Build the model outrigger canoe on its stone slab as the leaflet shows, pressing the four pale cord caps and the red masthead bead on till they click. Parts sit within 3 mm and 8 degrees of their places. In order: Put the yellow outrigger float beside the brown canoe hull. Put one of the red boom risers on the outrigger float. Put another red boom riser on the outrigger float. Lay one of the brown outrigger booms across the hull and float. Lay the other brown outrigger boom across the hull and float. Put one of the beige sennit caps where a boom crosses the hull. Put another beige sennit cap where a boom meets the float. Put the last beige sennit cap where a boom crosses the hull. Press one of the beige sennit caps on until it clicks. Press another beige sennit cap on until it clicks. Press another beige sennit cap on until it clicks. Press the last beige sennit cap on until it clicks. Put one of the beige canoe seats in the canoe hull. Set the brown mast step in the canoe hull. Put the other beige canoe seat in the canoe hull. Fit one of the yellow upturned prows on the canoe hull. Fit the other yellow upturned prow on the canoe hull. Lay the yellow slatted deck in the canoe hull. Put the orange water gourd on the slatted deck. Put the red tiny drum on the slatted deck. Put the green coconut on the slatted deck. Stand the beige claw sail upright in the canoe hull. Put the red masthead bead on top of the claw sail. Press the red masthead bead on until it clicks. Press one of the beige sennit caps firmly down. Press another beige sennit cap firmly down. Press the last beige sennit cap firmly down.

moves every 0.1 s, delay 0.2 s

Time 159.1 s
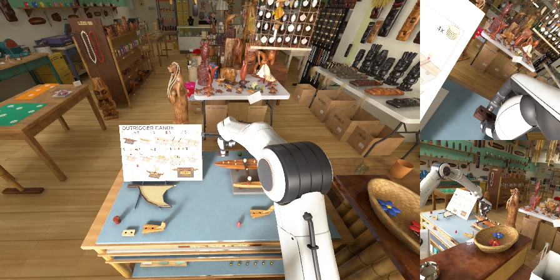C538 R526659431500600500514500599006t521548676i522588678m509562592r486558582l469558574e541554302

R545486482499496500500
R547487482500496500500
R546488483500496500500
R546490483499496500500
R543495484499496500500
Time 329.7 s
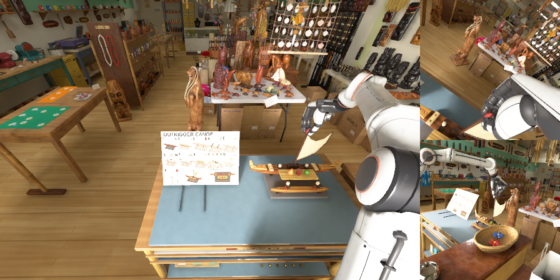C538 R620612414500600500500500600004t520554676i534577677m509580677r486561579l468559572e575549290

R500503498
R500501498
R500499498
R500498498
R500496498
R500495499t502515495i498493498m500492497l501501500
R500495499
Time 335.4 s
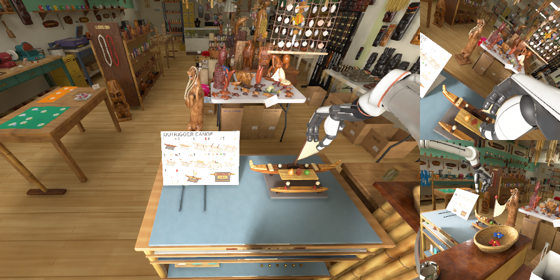C538 R607601379499600500503501600027t521542677i534591678m509591678r486557594l470555584e558532258

R497523500500517500500t501510497i499496499m500496498r500501497l500501497
R497522501500518499500t500499500i500498500m500499500r501500500l501500500
R497523501500519499500t500502500i500499500m500498500r500500499l501500500
R497523501500518499500t499493502i501502501m500502501r500500502l500499502
R497523501500518499500t500500501i500501500m500499500r500500501
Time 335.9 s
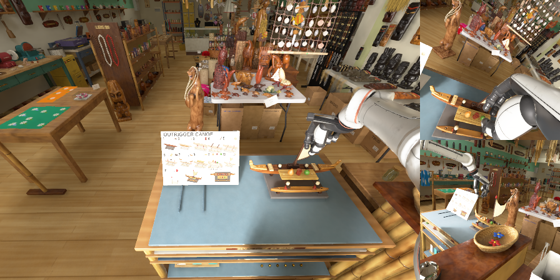C538 R606612380499600500533501594017t522550675i533588677m509587677r486557593l470556583e556532256

R497524501500518499500t500496501i500500501m500501501
R497524501500518499500
R497523501500518500500
R497523501500518500500
R497524501500518499500
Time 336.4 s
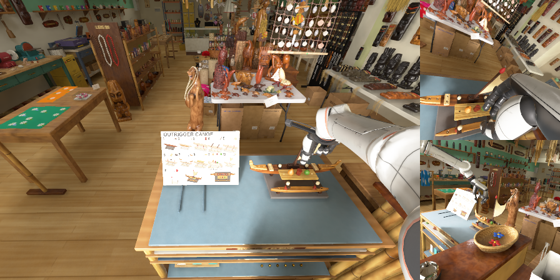C538 R605625381499600500563501577022t521545676i534588678m509588678r486557594l469555585e555532258

R497524502500518499500
R498524501500518499500
R498523501499518499500
R497523501499518499500
R498524501500519499500
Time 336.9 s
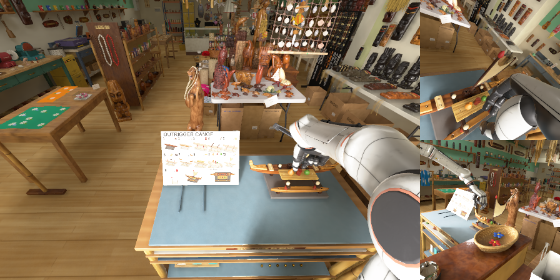C538 R604637382499600500584501554022t521545676i534588678m509588678r486557594l469555585e555534267

R498524501500518500500
R498524501500518500500
R497525501500518500500
R497525500499516500500
R498523500499513500500
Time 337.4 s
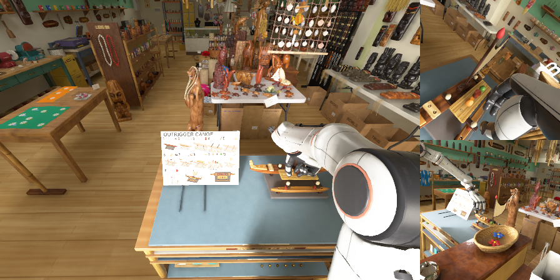C538 R602652383500600500598500518022t521545676i534588678m509588678r486557594l469555585e555539280

R499518500500509500500
R500513499500505500500
R500506499500502500500
hold
hold
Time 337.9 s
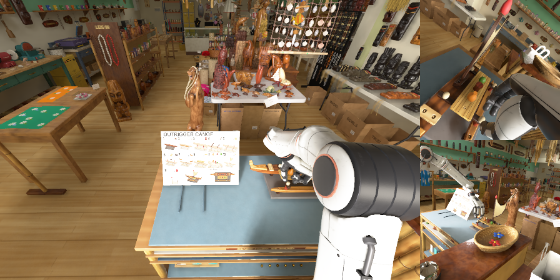C538 R601662384500600500600500499022t521545676i534588678m509588678r486557594l469555585e556545290

hold
R501505499
R501512499
R501514499
R500510498
R500505498
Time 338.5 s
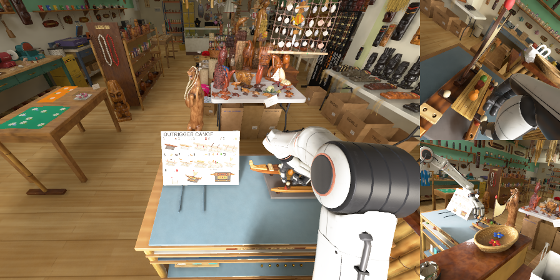C538 R601665384500600500600500500022t521545676i534588678m509588678r486557594l469555585e556546292

hold
hold
Rt500503500i500496500m500497500
Rt500505500i500494500m500495500
Rt500505500i500494500m500495500
Rt500504500i500494500m500494500
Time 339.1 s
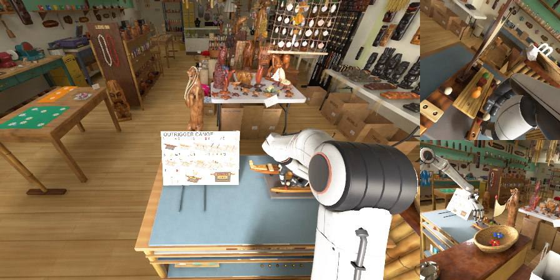C538 R601668384500600500600500500022t521545676i534588678m509588678r486557594l469555585e556547293

Rt500504500i500494500m500495500
Rt500504500i500493499m500494499
Rt500499500i500499499m500494500
R500500499t500504499i499497499m500499499r500500499l501500499
R500499499t500505498i499497499r500500496l501501497
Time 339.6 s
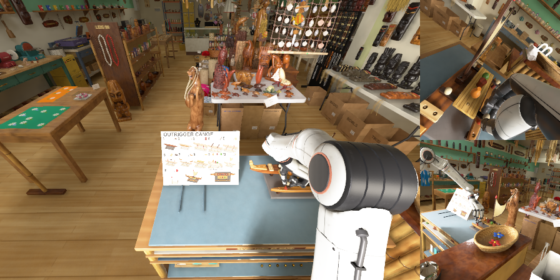C538 R601668384500600500600500500007t521551677i534579679m509579678r486557594l469555585e556547293

R500497499l501501496
R500495499r500500496
Rm500498499r500501497l500501497
hold
Rr499501498
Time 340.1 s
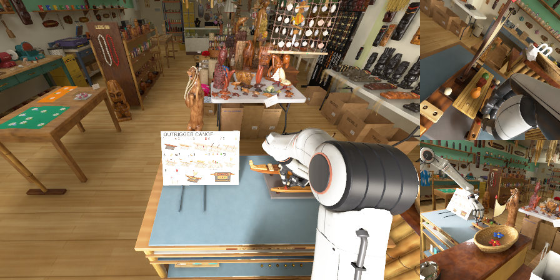C538 R601668384500600500600500499006t521551676i534578679m509579678r486557590l470556581e556546293

hold
Rt500503499i499498499m500498499
R500499499t500501500i500499500m500499500r501500500
R500501499t500499500i500501500m500501500r501500501
Rt500499500i500501500m500502500
Rt500498500i500502500m500502500
Rt500498500i500503500m500503500
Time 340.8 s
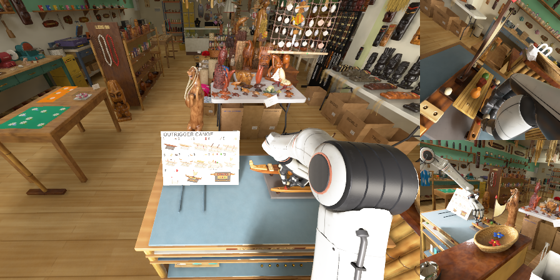C538 R601668384500600500600500500009t521550677i534580679m509580678r487558588l470557579e556547293

Rt500495500i500507500m500506500r500500501l500500501
Ri500508500m500507500r499500503l500500502
Ri500505499l500500502
Rm500502500r499500503l500500502
R501498499r500500503l500500502
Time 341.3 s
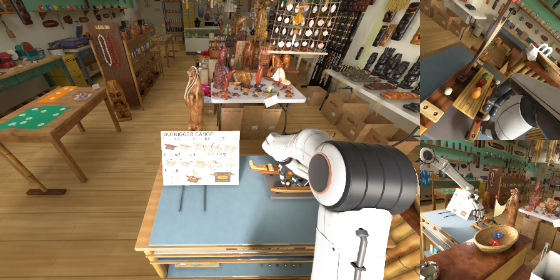C538 R601668384500600500600500500022t521545677i534588679m509587678r486558590l469557580e556547293

R501491499l500500502
R500483499l501499502
R500472500r500499501
R500465501500499500500l501499501
R500460505500498499500
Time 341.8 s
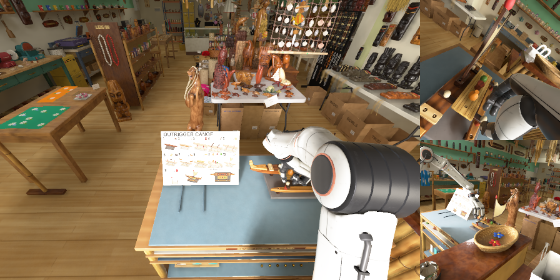C538 R601664384500600500600500500023t521545677i534588678m509588678r486558593l469557583e556545292

R500460510500496499500
R500460518500494498500
R499464525500491498500
R498472535501488497500
R499483541501486496500
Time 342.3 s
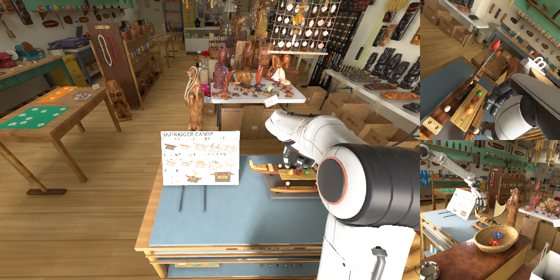C538 R602642391502600500600498507023t521544677i534588678m509588678r486557594l470556584e555542287

R499503540501486495500
R499522533502488496500
R499536522502492498500
R500541513502495499500
R500541505502497499500
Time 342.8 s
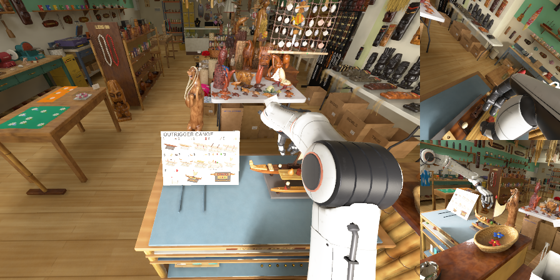C538 R601643411508600501595492530023t521544677i534588678m509588678r486557594l470556584e555548296

R500537501
R500527499
R501517499
R501507499
hold
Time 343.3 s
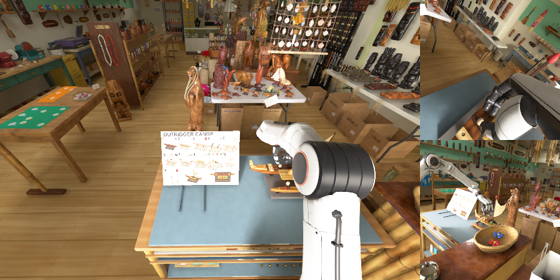C538 R601661414510600503594490533023t521544677i534588678m509588678r486557594l470556584e556555303

hold
R500499498
R500500498
R501506499
R501512499
R501513498
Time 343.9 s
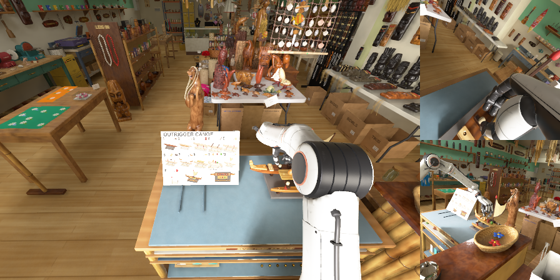C538 R601663414510600503594490533023t521544677i534588678m509588678r486557594l470556584e556555304

R500510498
hold
R500501499
R501499499
hold
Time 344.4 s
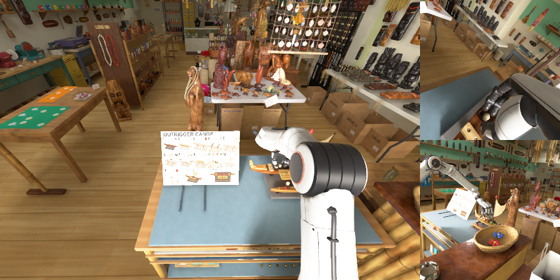C538 R601668413510600503594490533023t521544677i534588678m509588678r486557594l470556584e556557306

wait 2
Rt500505500i499496500m500495500
hold
Rt500505500i500496500m500494500
Rt500504500i500496500m500494500
Rt500504500i500496500m500494500
Rt500499500i500496500m500494500
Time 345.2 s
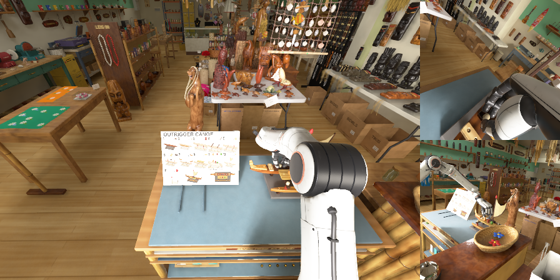C538 R602669413509600503594490533012t521550677i534584678m509582678r486557594l470556584e556557306

Ri500495500m500499499
Ri500495500
Rt500504500i500500499m500497499
Rt500506499i499500499m500495499r500501497l500500498
R500498499r500500496l500500496
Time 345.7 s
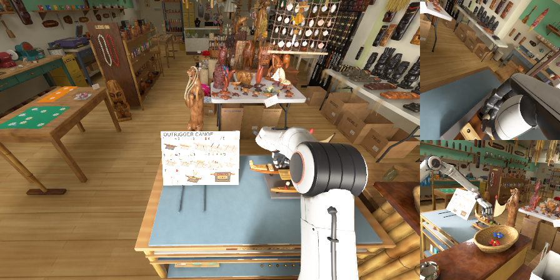C538 R602668414510600503594490533009t521549677i534579679m509579678r486557594l470556584e556557306

R500495499i499498500r500500496
R500494499r500501496l501501497
Rl501501498
Ri500498499r500501497
hold
